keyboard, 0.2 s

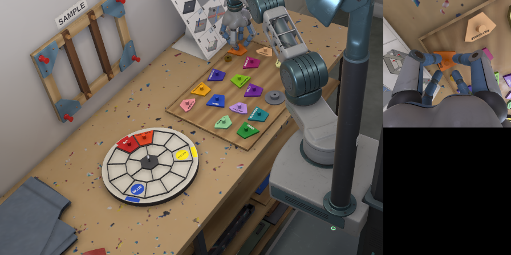R 12 1331 1729, 0 100 0, -31 0 -95, 41, tips 0 -30 157, 30 0 157, 0 30 157, -30 0 158. Base. Camera 1388, -9 72 69, 99 13 0

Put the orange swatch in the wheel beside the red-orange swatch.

> f1 w1
